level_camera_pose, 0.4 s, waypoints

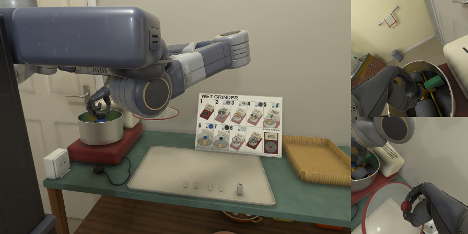R -84 266 972, 0 100 0, -8 0 100, 24, tips 14 27 124, 23 66 125, 6 66 124, -10 43 56, -22 42 51. L -347 338 1018, 0 100 0, 99 0 14, 37, tips 15 -20 124, 24 -72 125, 6 -72 126, -10 -40 66, -21 -39 59. Base. Camera 542, 0 32 95, 100 -1 0
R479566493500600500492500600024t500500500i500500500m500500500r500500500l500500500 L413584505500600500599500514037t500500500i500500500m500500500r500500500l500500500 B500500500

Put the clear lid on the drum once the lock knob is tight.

R479566493500600500492500600009t504528490i498484495m500487495l501499501 L413585505500600500577500437018t504454482i497525493m499524490r500500495l501500497
